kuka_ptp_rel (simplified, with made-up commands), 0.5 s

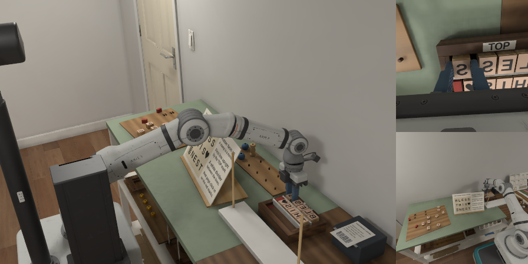R joints 101 64 50 0 66 -10, -82 -714 56, -1 1 -100, -100 2 1, 27. Torso joints 546. Base. Camera -1091 54 978, 82 -34 -46, -41 -91 -5

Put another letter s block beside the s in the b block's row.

PTP_REL {A1 0.06, A2 -1.57, A3 -0.03, A4 0.01, A5 1.55, A6 -0.07}
GRIP(0.0)
